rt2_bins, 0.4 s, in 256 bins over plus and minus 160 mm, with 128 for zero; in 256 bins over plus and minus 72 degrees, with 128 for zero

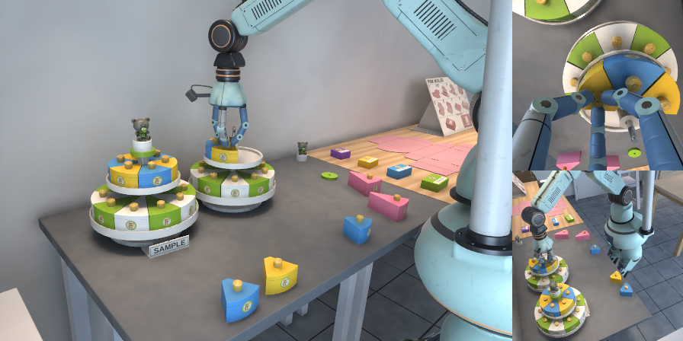R 515 218 185, -2 0 -100, 56 -83 -1, 12, tips 0 -14 146, 12 7 146, -12 7 146. Base. Camera -232 819 455, 68 -65 -34, -67 -74 5

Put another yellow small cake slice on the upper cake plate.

0 128 128 126 128 128 128 218 128 120 130 136 133 131 120 133 131 128 128 128
